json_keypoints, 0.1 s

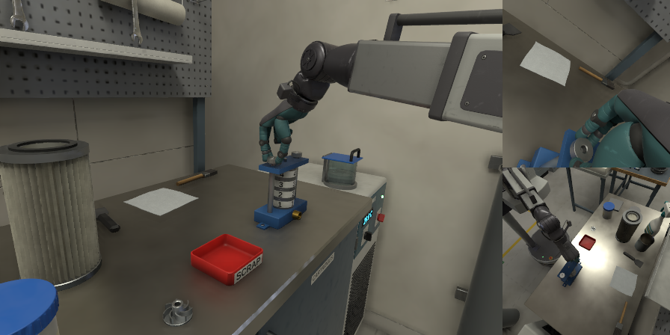R 726 -184 167, -2 0 -100, 98 -17 -1, 20, tips 15 31 122, 24 65 123, 6 66 122, -8 29 65, -17 31 57. Base. Camera 330 340 319, 64 -72 -26, -74 -67 4
{"arm": {"points": [727.4, -183.5, 287.0, 705.9, -180.2, 167.3, 745.2, -187.1, 166.7], "thumb": [15.1, 30.6, 121.6], "index": [23.6, 65.0, 123.0], "middle": [6.2, 66.0, 122.3], "ring": [-7.6, 28.9, 64.5], "little": [-16.7, 30.8, 56.7]}, "base": [0.0, 0.0, 0.000]}

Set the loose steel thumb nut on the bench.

{"arm": {"points": [726.0, -185.6, 287.1, 713.2, -188.6, 167.2, 737.3, -181.0, 167.1], "thumb": [16.1, 41.3, 118.5], "index": [22.9, 59.1, 121.2], "middle": [6.1, 60.2, 120.2], "ring": [-7.8, 29.2, 63.1], "little": [-16.2, 30.9, 57.6]}, "base": [-0.2, 0.1, 0.000]}
